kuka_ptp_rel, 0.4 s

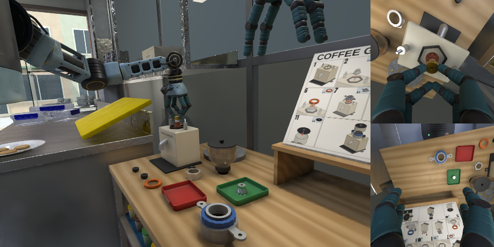R joints 98 12 -74 57 -93 109 136, 564 -78 389, 0 0 -100, 0 100 0, 112, tips 19 -66 131, 19 66 131, -19 66 131, -19 -66 131. L joints 54 54 -42 73 -118 97 131, 545 443 203, 7 5 -100, -56 83 0, 18, tips 19 17 130, 19 -17 131, -19 -5 127, -19 6 126. Torso joints 738. Base. Camera 256 -387 324, 35 92 -18, 93 -36 -6

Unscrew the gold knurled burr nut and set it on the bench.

R: PTP_REL {A1 0.01, A2 -0.06, A3 -0.01, A4 -0.11, A5 -0.01, A6 -0.01, A7 -0.05}
L: PTP_REL {A1 -0.24, A2 0.19, A3 0.08, A4 0.23, A5 0.04, A6 -0.08, A7 1.44}
L: GRIP(3.0)
L: SET_thumb({thumb_x -0.9, thumb_y 0.1, thumb_z 1.0})
L: SET_index({index_x 1.5, index_y 0.1, index_z -0.2})
L: SET_middle({middle_x 0.0, middle_y 0.8, middle_z 1.4})
L: SET_ring({ring_x 0.0, ring_y -0.7, ring_z 1.3})
